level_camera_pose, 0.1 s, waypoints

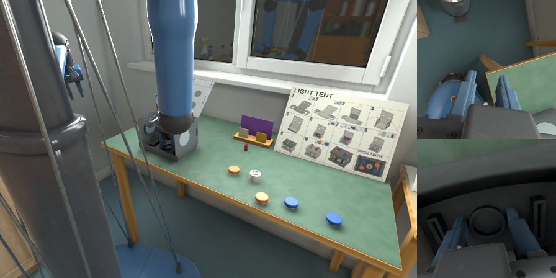R -174 509 902, -1 100 0, 85 1 -53, 55. L -563 299 957, -6 95 30, 83 -12 54, 30. Base. Camera 528, 1 47 88, 100 -2 0
R457627475499600500585501447055 L359575489494595530583488554030 B500500500

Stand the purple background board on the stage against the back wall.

R457622475499600500585500447055 L359574489494595530583488554030
